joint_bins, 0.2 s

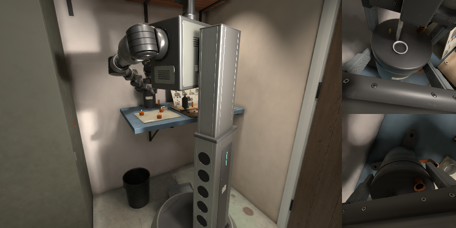R joints 97 11 -128 41 -69 32 11, 687 -276 141, 0 1 -100, -92 -38 0, 110. L joints 79 -10 -101 49 -21 5 -97, 665 -224 143, 31 -76 -57, -92 -38 0, 110. Torso joints 800. Base. Camera -441 662 356, 65 -70 -28, -74 -68 -3

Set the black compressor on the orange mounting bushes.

128 128 131 130 128 128 130 255 128 124 127 120 128 132 128 255 128 128 128 128
